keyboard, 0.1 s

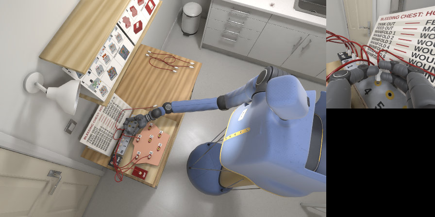R -292 1519 455, -89 21 -39, -40 1 92, 0, tips 0 -15 160, 15 4 161, -15 10 161. Base. Camera 2438, 0 93 38, 100 0 0

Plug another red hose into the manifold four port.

> d2 f2 k1 j2 thumb 0 1 -1 index 0 -1 -1
